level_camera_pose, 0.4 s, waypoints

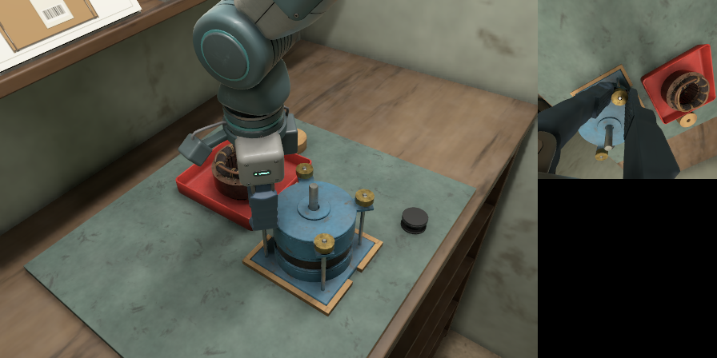R -35 423 431, -2 99 14, -12 -14 98, 23. Camera 545, -4 66 75, 100 6 0
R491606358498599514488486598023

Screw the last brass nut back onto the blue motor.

R492606358502599514514485598000
